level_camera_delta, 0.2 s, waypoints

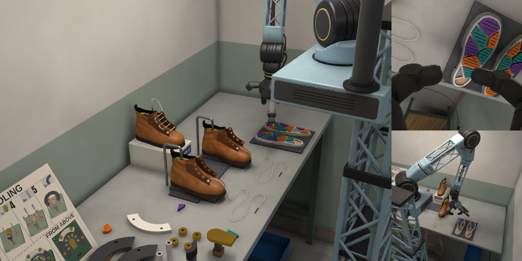R 281 799 1680, 3 100 5, 13 -5 99, 36, tips 0 -31 158, 30 122 160, 0 29 160, -30 124 157. Camera 945, -1 45 89, 100 3 0

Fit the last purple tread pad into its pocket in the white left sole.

R453462475499488501499t500500500i500503497m500499500r500500500
